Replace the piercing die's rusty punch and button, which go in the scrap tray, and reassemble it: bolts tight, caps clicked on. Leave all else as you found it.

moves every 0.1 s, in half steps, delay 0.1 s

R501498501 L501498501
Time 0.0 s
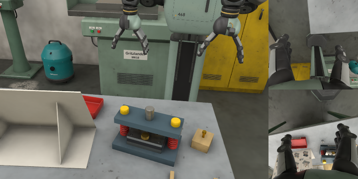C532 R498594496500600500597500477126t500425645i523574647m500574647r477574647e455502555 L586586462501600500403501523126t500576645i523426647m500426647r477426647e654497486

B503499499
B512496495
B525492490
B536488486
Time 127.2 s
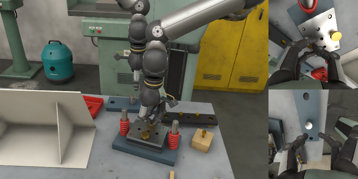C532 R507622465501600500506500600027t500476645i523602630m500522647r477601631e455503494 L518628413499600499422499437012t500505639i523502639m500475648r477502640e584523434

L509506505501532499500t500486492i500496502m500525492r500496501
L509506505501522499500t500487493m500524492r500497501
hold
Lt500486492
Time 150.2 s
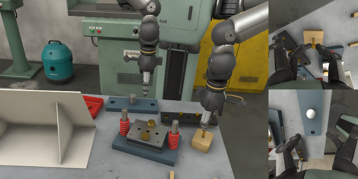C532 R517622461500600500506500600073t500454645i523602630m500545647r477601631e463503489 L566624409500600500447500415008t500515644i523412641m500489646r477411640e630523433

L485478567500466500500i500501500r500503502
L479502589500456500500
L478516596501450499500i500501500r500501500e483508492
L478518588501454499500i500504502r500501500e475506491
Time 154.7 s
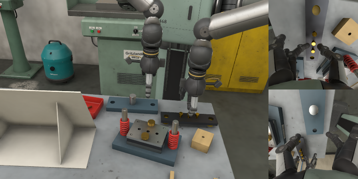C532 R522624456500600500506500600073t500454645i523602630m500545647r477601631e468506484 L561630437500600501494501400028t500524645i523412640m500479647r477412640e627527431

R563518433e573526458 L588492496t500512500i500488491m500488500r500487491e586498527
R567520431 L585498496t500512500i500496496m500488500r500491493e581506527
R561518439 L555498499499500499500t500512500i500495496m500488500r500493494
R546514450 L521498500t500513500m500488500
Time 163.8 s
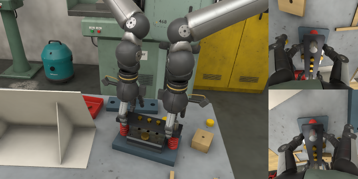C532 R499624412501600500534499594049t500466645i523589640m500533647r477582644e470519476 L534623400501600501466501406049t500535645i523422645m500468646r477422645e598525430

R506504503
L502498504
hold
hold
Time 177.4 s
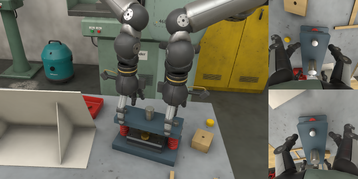C532 R499614413502600500534499594092t500444645i523592638m500554647r477592638e465520478 L534614401502600501466501406067t500550647i523406636m500466646r477405635e597518433

R517434547501494501500t500501500i500508494 L528434552500492500500t500505498i500496497m500481500r500493494
R525468568501490501500i500505495r500509493 L541468577500490500500t500512498i500495496r500490493
R534504579500486500500i500504496r500505496 L551504592500486500500i500493494r500491493
R544526577500484500500i500504496r500504496 L561524590500484500500i500495495m500486500r500496497e572508498
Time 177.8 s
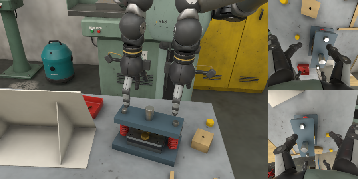C532 R504607426501600500527500596091t500445645i523598634m500554647r477599632e460515483 L542607416501600500473500404083t500552645i523401632m500451647r477399630e611514434

R554528568501484501500r500503497 L572528584500484500500e575510500
R568528550501486501500r500503497 L586526569501486501500i500496496e582514504
R581528536501484501500r500503498 L598526553501486501500i500496496
R589528518500484500500i500502498 L605528536501484501500i500496496
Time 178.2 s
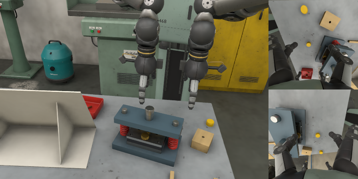C532 R518613437500600500515500599091t500445645i523598633m500554647r477600632e463516480 L560613431500600499484499401090t500555645i523401632m500447647r477397629e630516435

R588534507500486500500r500503497e566516465 L602536525501486499500
R572554501499490501500 L584554517501488499500
R551570500499492501500i500502498 L564570512500492500500
R528574501i500503497 L536572508500496500500i500496496
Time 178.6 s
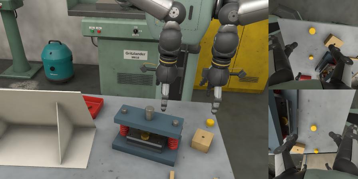C532 R535625437499600500507500600091t500445645i523596635m500554647r477602629e477523473 L579624434500600500493500400091t500555645i523402633m500447647r477397629e647526438

R510564501 L512564505e497534489
R499536501 L500536503e490514491
Ri500505496 Li500496496
hold
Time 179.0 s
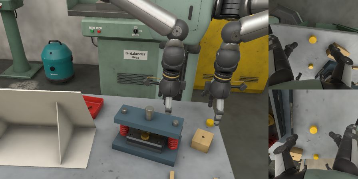C532 R536634437500600500507500600091t500445645i523596635m500554647r477602629e478528470 L581634435500600500494500400091t500555645i523402633m500447647r477397629e647530437

hold
R500498503i500504496
Ri500504497 L499498501i500496496
R496498504 L497498503
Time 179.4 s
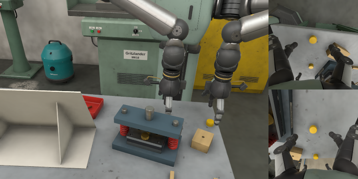C532 R536634437500600500506500600091t500445645i523599632m500554647r477602629e478528470 L581633435500600500494500400091t500555645i523402633m500447647r477397629e647530437

L496498504
hold
Li500496496
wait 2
R501510501500498500500t500503500m500497500 L499508501500498500500t500497500i500495495m500503500
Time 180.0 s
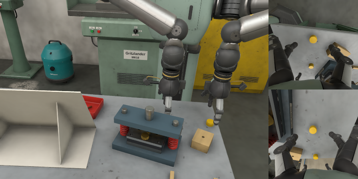C532 R536634437500600500507500600091t500445645i523602629m500554647r477602629e478528470 L581633435500600500494500400091t500555645i523403634m500447647r477397629e647530437

R503522500t500507500m500493500 L500522503t500493500m500506500
R503528500500498500500t500510500m500490500 L500530503500498500500t500490500m500509500
R503530500t500510500m500489500 L499532501t500490500m500511500
R500528500499498499500m500495500 L500530503t500492500m500510500
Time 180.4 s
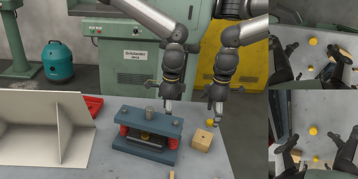C532 R537639437500600500505500600077t500452645i523602629m500546647r477602629e480532469 L581639435500600500495500400077t500548645i523402633m500453647r477397629e646534435

R497524503t500506500m500495500 L500526503m500505500
R497520503t500505500m500496500 L499520504t500499500m500501500
R500514503t500505500i500498502m500482498r500498502 L497514503t500494500i500497497m500518497r500501501
R500506503t500500499i500500499m500499500r500501500 L499506501t500499500i500495496m500501500r500500499
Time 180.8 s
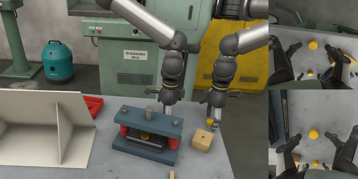C532 R537644437500600500505500600063t500458645i523602629m500539647r477602629e480535468 L581644435500600500495500400065t500543645i523402633m500460647r477397629e645537434

Rt500502500i500500499m500502500 Lt500497500m500499500
Ri500501499 Li500496496m500493501
Li500497497r500498498
Rm500498500 Lm500502500
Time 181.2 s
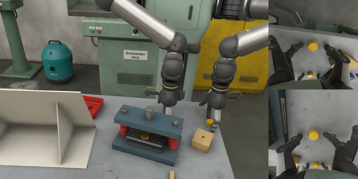C532 R537645437500600500505500600060t500460645i523603629m500537646r477602630e480535468 L581645435500600500495500400060t500540645i523400632m500463647r477401632e645537434

Rt500504500m500494500r500501499 Lt500495500m500506500
R497500503t500508500m500491500 L499500501t500492500m500510500
Rt500510500m500489500 Lt500489500m500511500
Rt500512500m500488500 Lt500488500m500512500
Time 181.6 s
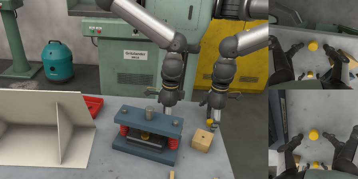C532 R537645437500600500505500600049t500465645i523603629m500531647r477601630e480536468 L581645435500600500495500400048t500536645i523401632m500469647r477401633e645537434

Rt500512500m500488500 L499498504t500488500m500512500
Rt500513500m500488500 Lt500488500m500511500
Rt500512500m500495500 Lt500488500m500505500
Rt500505498m500493497r500501499 Lt500495498i500497497m500508497
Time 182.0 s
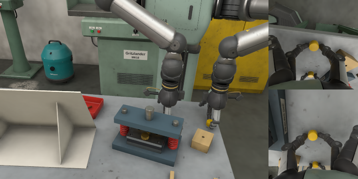C532 R537645437500600500505500600026t500476646i523603629m500520647r477601631e480536468 L581645435500600500495500400026t500524646i523401632m500480648r477401633e645537434

Rt500514494i500495504m500475489r500499501 Lt500486494i500499499m500526488r500499499
Rt500524488i500494505m500460478r500496503 Lt500476488i500503502m500540477r500502502
Rt500528486i500494505m500458475r500493505 Lt500472486i500505504m500542474r500505504
R500496503t500529486i500494505m500458475r500493505 Lt500472486i500505504m500542474r500506504
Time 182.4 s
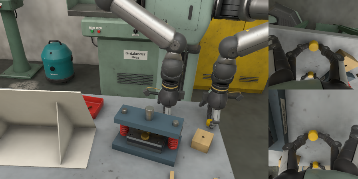C532 R537645437500600500505500600022t500478645i523598633m500519646r477598633e480536468 L581645435500600500495500400022t500522645i523405635m500482646r477403634e645537434

R500492503i500494505r500493505 L499492501i500503502m500542475r500506504
R499484501t500527487i500493505r500493504 L499482501t500473487i500502502r500506504
R499464501i500493504r500493504 L499462501i500502501r500507504
R499440504i500494504r500493504 L499440504e508462512
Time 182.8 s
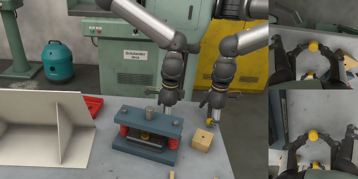C532 R537643437500600500505500600022t500479645i523591639m500519646r477589639e479533469 L581643435500600500495500400022t500521644i523409639m500481646r477411639e646535435

R499414504i500493504r500493504e497444516 L499414504i500501501r500505503
R499396504i500493504r500493504 L499396504r500505503
R499388501i500496502r500494503 L499388501
R496390499501502501500i500497501 L494390497e506436529
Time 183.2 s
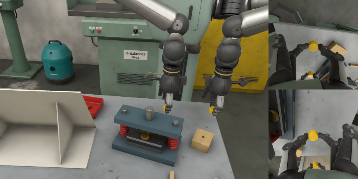C532 R537623437500600499504501600022t500479645i523583643m500519646r477581644e477520474 L581623435499600500495500400022t500521644i523413641m500481646r477417643e650524440

R475406489501506501500 L474404482501504499500e474428520
R452422476500510500500i500497501e488442535 L450420460501510499500e448438504
R427456461501514499500e482458529 L425454440501516499500
R415488453501518499500 L411488428499518499500
